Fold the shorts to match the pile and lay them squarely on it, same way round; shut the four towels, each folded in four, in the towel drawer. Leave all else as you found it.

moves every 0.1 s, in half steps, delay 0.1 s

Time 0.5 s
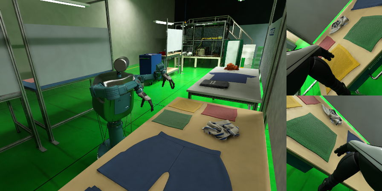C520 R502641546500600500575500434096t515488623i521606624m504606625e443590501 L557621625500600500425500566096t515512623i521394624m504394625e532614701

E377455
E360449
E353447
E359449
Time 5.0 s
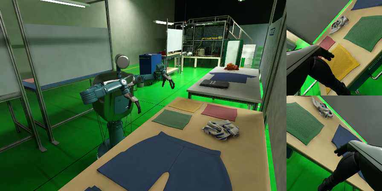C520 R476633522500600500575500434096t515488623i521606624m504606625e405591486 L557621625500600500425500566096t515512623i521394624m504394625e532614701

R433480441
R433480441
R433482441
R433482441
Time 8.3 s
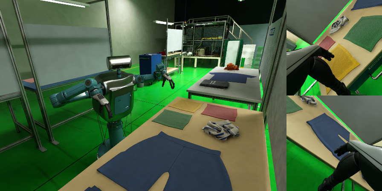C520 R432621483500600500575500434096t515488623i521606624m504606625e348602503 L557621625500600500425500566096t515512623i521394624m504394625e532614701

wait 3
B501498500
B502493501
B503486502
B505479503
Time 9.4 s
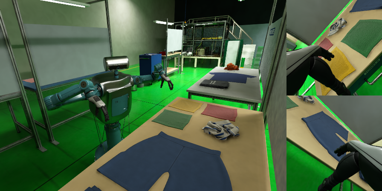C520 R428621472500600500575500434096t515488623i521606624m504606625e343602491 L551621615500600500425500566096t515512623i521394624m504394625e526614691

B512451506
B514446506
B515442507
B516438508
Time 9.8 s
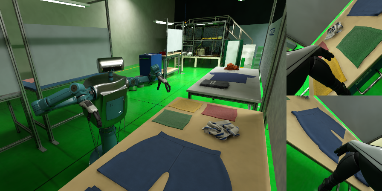C520 R421621453500600500577500436096t515488623i521606624m504606625e335602470 L542621598500600500423500564096t515512623i521394624m504394625e515614673

B516435508
B517433508
B517432509
B518431509
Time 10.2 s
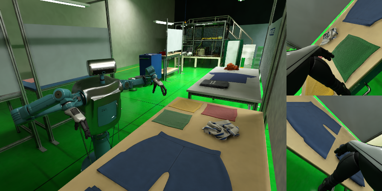C520 R412621427500600500578500438096t515488623i521606624m504606625e326602443 L529621575500600500422500562096t515512623i521394624m504394625e500614650

B518430509
B518430509
B518431509
B517433508
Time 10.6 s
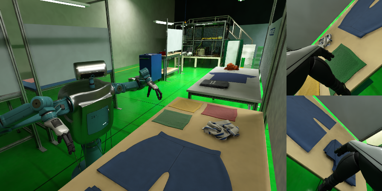C520 R403621399500600500580500440096t515488623i521606624m504606625e317602412 L516621550500600500420500560096t515512623i521394624m504394625e485614624

B516435508
B516438508
B515441507
B514445507
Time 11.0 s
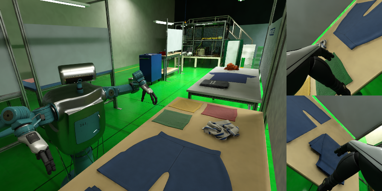C520 R395621372500600500581500442096t515488623i521606624m504606625e309602383 L504621527500600500419500558096t515512623i521394624m504394625e472614600

B513450506
B512455506
B510459505
B508465504
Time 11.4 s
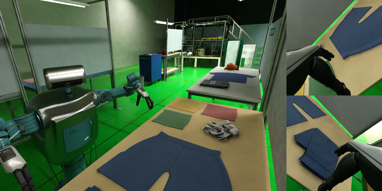C520 R390621351500600500582500443096t515488623i521606624m504606625e303602361 L496621508500600500418500557096t515512623i521394624m504394625e462614580

B507471503
B506478503
B504484502
B502491501
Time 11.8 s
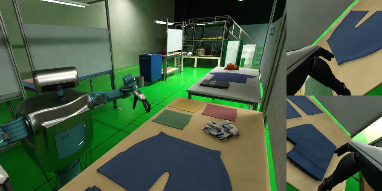C520 R386621339500600500583500444096t515488623i521606624m504606625e300602347 L491621496500600500417500556096t515512623i521394624m504394625e456613569

hold
hold
hold
hold
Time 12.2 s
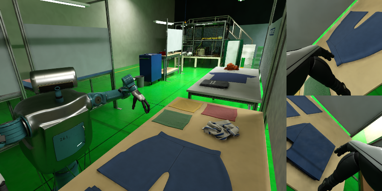C520 R386621337500600500583500444096t515488623i521606624m504606625e299602345 L490621495500600500417500555096t515512623i521394624m504394625e455613567

hold
hold
hold
R500494500e499494502 L500494500
R497480501e495474504 L497478501e499478502
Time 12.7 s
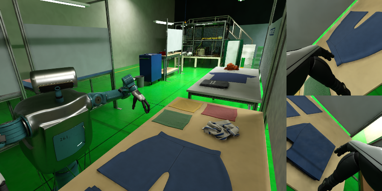C520 R386621337500600500583500444096t515488623i521606624m504606625e299602345 L490621495500600500417500556096t515512623i521394624m504394625e455614567

R496462502498500499500e491454507 L496462502e492460505
R496450502e492446505 L496450502498500499500e487440511
R499442502e499446502 L499442502e485422514
R500444500e503450499 L500444500e484416516
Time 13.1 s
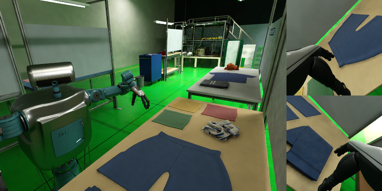C520 R385610337501600499583499444096t515488623i521606624m504606625e298592346 L489610495500600499417501556096t515512623i521394624m504394625e453601569

R501450498e502454501 L501452498e483420513
R503454499e502456501 L501456498e483422513
R503456499e503458499 L503454499e480414514
R503460499e503462499 L503460499e477412514
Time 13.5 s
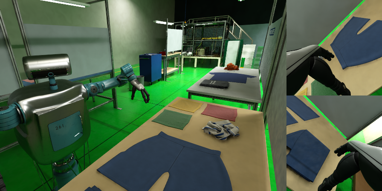C520 R385601337500600499583499444096t515488623i521606624m504606625e298584346 L489601495500600499417501556096t515512623i521394624m504394625e450587571

R501470498e500466500 L501470498500500500500e478420513
R501484498502500501500e496472502 L501482498500500500500e484440507
Re496484502 L501496498e495470504
Re503500499 L503500499500500500500e502490501
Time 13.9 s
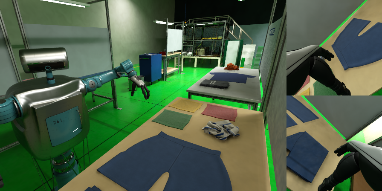C520 R386596337500600500583500444096t515488623i521606624m504606625e299577346 L490596495500600500417500555096t515512623i521394624m504394625e445570573

hold
hold
hold
B498503500
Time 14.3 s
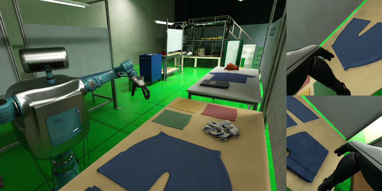C520 R386596337500600500583500444096t515488623i521606624m504606625e299577346 L490596495500600500417500556096t515512623i521394624m504394625e445569574

L500500500 B493510500
B486521500
B479532500
B473541500
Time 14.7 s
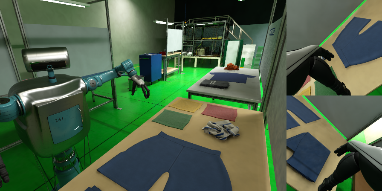C520 R386596344500600501583500445096t515488623i521606624m504606625e299577351 L490596502500600500417500556096t515512623i521394624m504394625e445570579

R501498503 B469547500
B466550500
B465552500
B465551500
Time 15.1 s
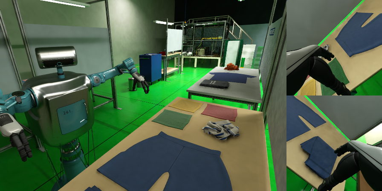C520 R386596369500600500583500444096t515488623i521606624m504606625e299577375 L490596527500600500417500556096t515512623i521394624m504394625e445570602

B468547501
B472541501
B478533500
B484524500
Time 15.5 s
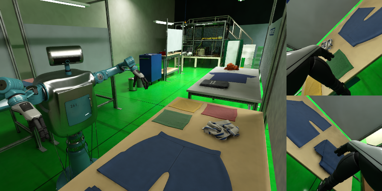C520 R386596393500600500583500445096t515488623i521606624m504606625e299577400 L490596551500600500417500555096t515512623i521394624m504394625e444570628

B491513500
hold
hold
hold
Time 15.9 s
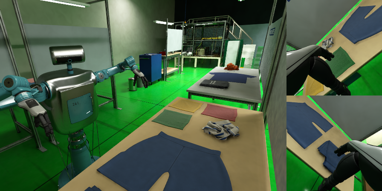C520 R386596399500600500583500445096t515488623i521606624m504606625e299577408 L490596557500600500417500555096t515512623i521394624m504394625e444570636

hold
hold
hold
hold
E507502
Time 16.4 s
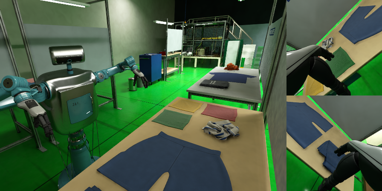C520 R386596399500600500583500445096t515488623i521606624m504606625e299577408 L490596557500600500417500555096t515512623i521394624m504394625e444570636

E529508
E559517
E582523
E587524
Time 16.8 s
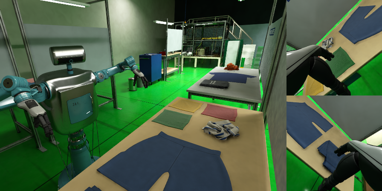C520 R386596399500600500583500445096t515488623i521606624m504606625e299577408 L490596557500600500417500555096t515512623i521394624m504394625e444570636

E568519
hold
hold
hold
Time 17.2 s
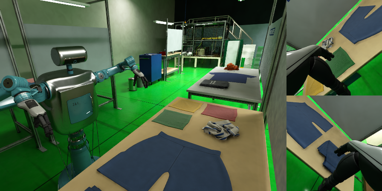C520 R386596399500600500583500445096t515488623i521606624m504606625e299577408 L490596557500600500417500555096t515512623i521394624m504394625e444570636

hold
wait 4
R502504503504500499500
R504510507512502499500
R508518512522506500500
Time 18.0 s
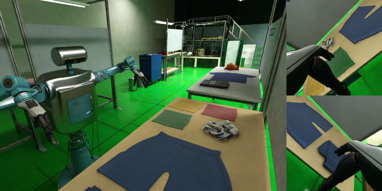C520 R386596399500600501583501445096t515488623i521606624m504606625e299577408 L490596557500600500417500555096t515512623i521394624m504394625e444570636

R511524517532508500500
R515528522540510499500
R517530525548514499500
R520532530556518501500
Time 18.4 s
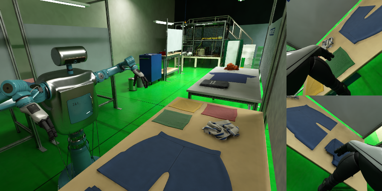C520 R388601403501597523580513442096t515488623i521606624m504606625e300578407 L490596557500600500417500555096t515512623i521394624m504394625e444570636

R524532532564522502500
R530528533572528502500
R546518539580534501500e520514491
R576498552589538493500
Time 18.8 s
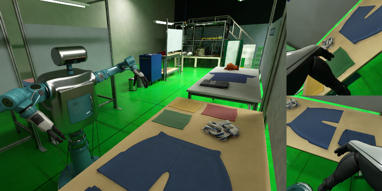C520 R394607413508572568568546443096t515488623i521606624m504606625e305582405 L490596557500600500417500555096t515512623i521394624m504394625e444570636

R607472563595542484500
R625454563600544481500
R625440553608546485500
R618436532618548493500e551562497
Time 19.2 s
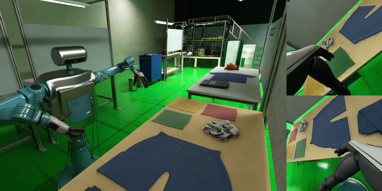C520 R418598427538510592560573468096t515488623i521606624m504606625e315589403 L490596557500600500417500555096t515512623i521394624m504394625e444570636

R610442503630550499500e551574504
R600462473640548507500e547580512
R591492446650548515500e542582520
R578524426657546522500e538584528
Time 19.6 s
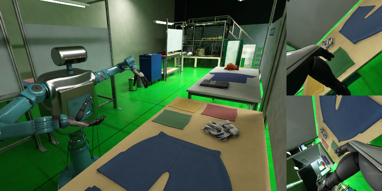C520 R439586426562446556556581517096t515488623i521606624m504606625e323601403 L490596557500600500417500555096t515512623i521394624m504394625e444570636

R557540416664540525500
R531528421669530521500
R510514440668522517500
R497518466664514515500
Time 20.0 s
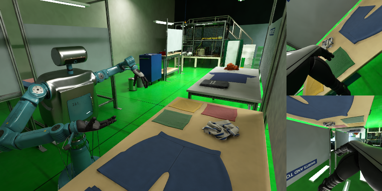C520 R453591406577448462558532575096t515488623i521606624m504606625e330616409 L490596557500600500417500555096t515512623i521394624m504394625e444570636

R491526490660508515500
R486520497650508512500e508514509
R484520491630516511500e516514509
R487534485607524515500e525516512
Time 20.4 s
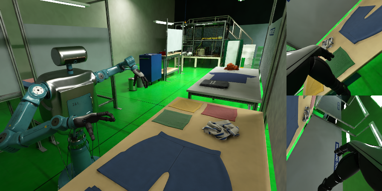C520 R451598400574524437565452559096t515488623i521606624m504606625e332620411 L490596557500600500417500555096t515512623i521394624m504394625e444570636

R492552484591528521500e532518512
R489558491581530523500e535516513
R487560499572532524500e535516513
R487564506559530527500
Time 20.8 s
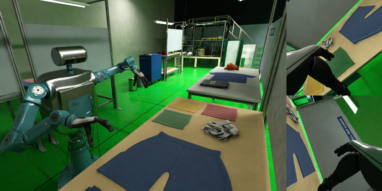C520 R448610398557572459579439503096t515488623i521606624m504606625e338624414 L490596557500600500417500555096t515512623i521394624m504394625e444570636

R488572515548528532500
R489574519540526534500
R487568521531524532500
R485558520526522531500
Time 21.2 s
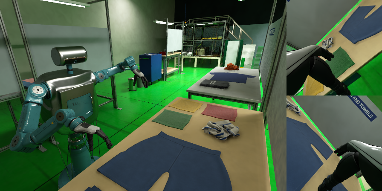C520 R444625402532593481587463466096t515488623i521606624m504606625e345626417 L490596557500600500417500555096t515512623i521394624m504394625e444570636

R485548520520518530500
R486538519517516525500
R488532518513514520500e524506515
R488522515510512515500
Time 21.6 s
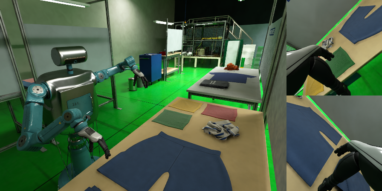C520 R440636407510599494586488450096t515488623i521606624m504606625e351627419 L490596557500600500417500555096t515512623i521394624m504394625e444570636

R491516511508510512500
R493510507504506509500
R498506504502502506500
hold
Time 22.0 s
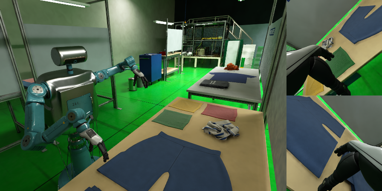C520 R438640409501600500583499444096t515488623i521606624m504606625e354628421 L490596557500600500417500555096t515512623i521394624m504394625e444570636

hold
hold
hold
L506500501497498499500
L518500502494496499500
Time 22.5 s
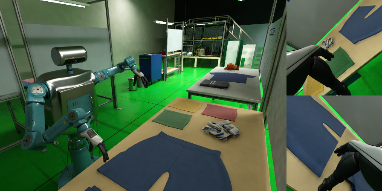C520 R438640410500600500583500444096t515488623i521606624m504606625e354628421 L490596557500600500417500555096t515512623i521394624m504394625e444570636

L531502503492496498500
L546504503489494498500
Re499500498 L558510504486490497500e515552490
L568518505483486497500e520570484
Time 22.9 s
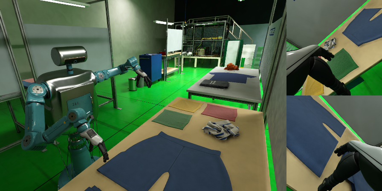C520 R438640410500600500583500444096t515488623i521606624m504606625e354628421 L497596557501600493414505552096t515512623i521394624m504394625e446575635

L577526499482486498500e527582472
L582538496483486500500e528582462
L584550485484488501500e532586447
L580562472488488503500e535584433
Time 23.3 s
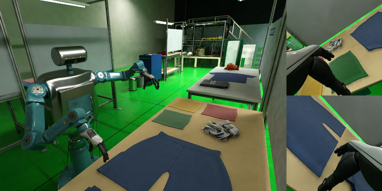C520 R438640410500600500583500444096t515488623i521606624m504606625e354627421 L514603557503598480410511542096t515512623i521394624m504394625e451591630

L576574456491490504500e534580422
R500500500 L567582435494494506500e533574410
L554584415499498506500e532564397
L542582397503500505500e528554387
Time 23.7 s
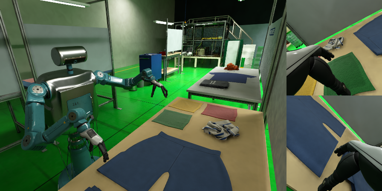C520 R438640410500600500583500444096t515488623i521606624m504606625e354627421 L529619546500597474407509536096t515512623i521394624m504394625e459608613

L527576383508504504500e523540381
L512566374511510502500e518528380
L499554370514512500500e512518381
L489542372515514497500e505508386
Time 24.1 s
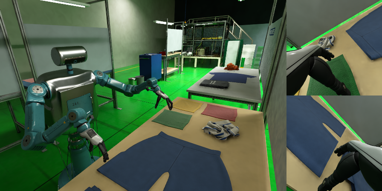C520 R438640410500600500583500444096t515488623i521606624m504606625e354627421 L534634521495598480409504541096t515512623i521394624m504394625e464616589

L481530378517514496500e501500393
L474520390516514494500e497492406
L472512405514514493500e494490420
L476504422514512493500e491488433
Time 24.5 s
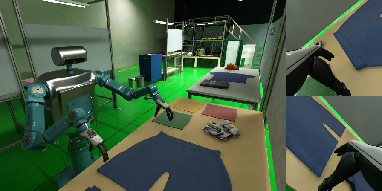C520 R438640410500600500583500444096t515488623i521606624m504606625e354628421 L529640497496600492414500551096t515512623i521394624m504394625e465616566

L479502440510510493500e493488447
L485500457507508496500e493492464
L490498475
L496500491502502499500
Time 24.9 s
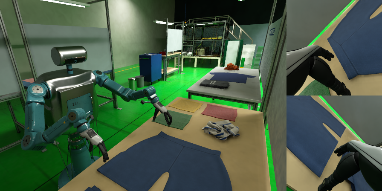C520 R438640410500600500583500444096t515488623i521606624m504606625e354627421 L526640486500600500417500556096t515512623i521394624m504394625e463614554

hold
hold
R503504501t500502501i500498501m500497500 L500504500t500498501i500502501m500503500
R504508499t500508501i500492501m500492500 L501510497t500492501i500508501m500508500
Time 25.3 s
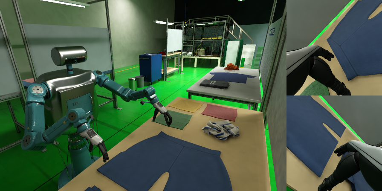C520 R438640410500600500583500444096t515488623i521606624m504606625e354627421 L526640485500600500418500557096t515512623i521394624m504394625e463614553

R506514501t500511501i500489501m500488500 L501516494t500489501i500511501m500512500
R507516500t500512500i500487500m500488500 L503518493t500488500i500513500m500512500
R507520500t500512500i500489500m500488500 L503520493t500488500i500511500m500512500
R507522500t500512500i500489500m500488500 L502520492t500488500i500511500m500512500
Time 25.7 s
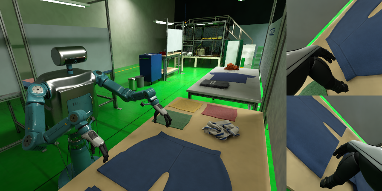C520 R439643410500600500583500444076t515501624i521591625m504593625e354628422 L526643484500600500418500557076t515499624i521409625m504407625e462614553

R507524500t500514500i500488500m500488500 L500522493t500486500i500512500m500512500
R507524500t500512500i500489500m500488500 L501524494t500488500i500511500m500512500
R506522501t500509500i500495500m500498500 L502524496t500491500i500505500m500502500
R506522501t500499500m500499500 L502524496t500501500m500501500
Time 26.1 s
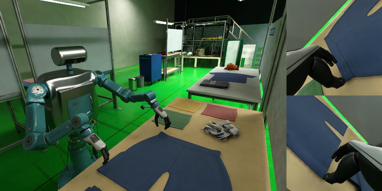C520 R441648410500600500583500444046t515516624i521577626m504578625e354630423 L526648483500600500418500557046t515484624i521423626m504422625e461615551

R504524499502500499500t500501500i500498500m500497500 L502524496t500499500i500502500m500502500
R504524499t501511498i500490498m500494499 L501524497t501489498i500510498m500506499
R503524501t500501500i500498500m500498500 L499522498t500499500i500502500m500502500
R501524502t500499500 L499522498t500501500m500501500
